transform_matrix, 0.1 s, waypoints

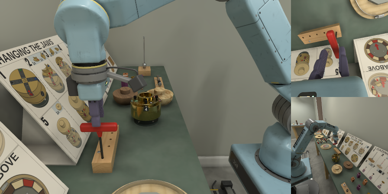R 586 104 140, 0 0 -100, 2 100 0, 29. Camera 493 474 350, -2 -92 -40, -100 3 -1
matrix: -1.000 0.016 -0.002 0.586 0.016 1.000 0.003 0.104 0.002 0.003 -1.000 0.140; gripper: 0.029

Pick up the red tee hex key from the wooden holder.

matrix: -1.000 0.031 -0.001 0.586 0.030 1.000 0.004 0.101 0.001 0.004 -1.000 0.117
